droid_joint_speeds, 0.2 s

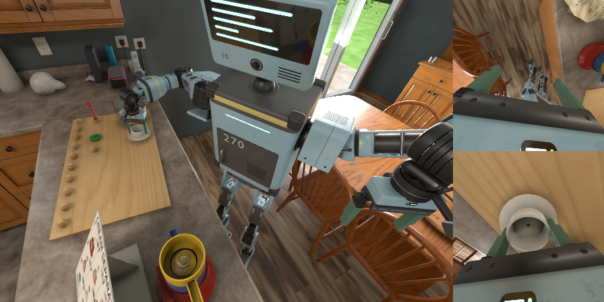R joints 115 130 -111 114 -103 86 -48, 119 -626 48, 1 0 -100, 56 -83 1, 73. L joints 16 116 22 115 128 -104 63, 271 403 388, 0 0 -100, 49 -87 0, 110. Torso joints 514. Base. Camera 649 237 797, -63 -36 -69, -54 84 6

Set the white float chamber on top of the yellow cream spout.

[-0.02, -0.23, 0.32, 0.10, 0.19, 0.31, 0.19, 0.39, -0.03, 0.01, 0.00, -0.01, 0.00, 0.02, -0.01, 0.00, 0.002, 0.000, 0.000, 0.00]
